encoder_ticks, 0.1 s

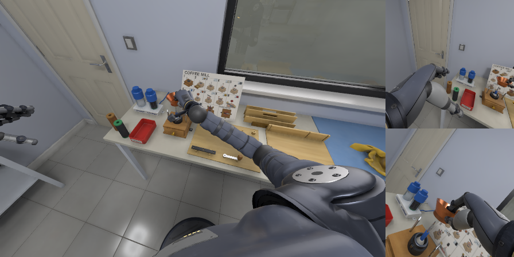R joints 30 32 -35 108 -9 -53 51, 663 -186 246, 65 0 -76, 76 0 65, 0, tips 15 41 124, 24 54 125, 8 55 126, -10 43 56, -22 42 51. L joints 21 55 9 115 79 -62 39, 542 296 401, 28 -70 -65, -95 -12 -28, 96, tips 15 12 123, 21 -106 124, 4 -106 125, -13 -107 122, -28 -104 102. Torso joints 784. Base. Head -24 49. Camera 122 -31 672, 60 -27 -75, -41 -91 0
2394,2408,1651,3271,1947,1441,2624,0,15,41,124,24,54,125,8,55,126,-10,43,56,-22,42,51,2284,2669,2145,3352,2945,1345,2490,96,15,12,123,21,-106,124,4,-106,125,-13,-107,122,-28,-104,102,784,0,0,2048,1776,2604

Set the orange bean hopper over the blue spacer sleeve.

2363,2388,1652,3230,1897,1499,2648,0,18,64,113,21,42,120,5,42,118,-11,43,55,-22,41,51,2282,2669,2147,3354,2945,1345,2490,96,15,12,123,21,-106,124,4,-106,125,-13,-107,122,-28,-104,102,784,0,0,2048,1776,2604
